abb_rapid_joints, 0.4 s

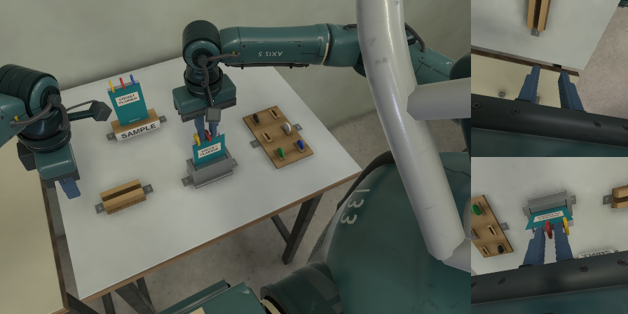R joints 82 3 -84 72 -98 92 -111, 483 52 955, -1 2 -100, 1 100 2, 16. L joints 109 58 -115 103 -87 83 -48, 457 327 984, 1 11 -99, -100 1 -1, 30. Torso joints 420. Base. Camera 53 215 1492, 52 -28 -81, -46 -89 2
T_ROB_R: MoveAbsJ [81.9,2.7,-84.4,71.9,-98.3,91.8,-110.9], vmax, fine, tool0;
T_ROB_R: g_MoveTo 15.6;
T_ROB_L: MoveAbsJ [108.7,58.5,-115.1,102.6,-87.4,83.2,-48.3], vmax, fine, tool0;
T_ROB_L: g_MoveTo 29.6;
Set_torso [420.4];
Set_base [0.0,0.0,0.0];

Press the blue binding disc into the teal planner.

T_ROB_R: MoveAbsJ [84.1,3.5,-83.0,73.1,-96.7,94.0,-110.5], vmax, fine, tool0;
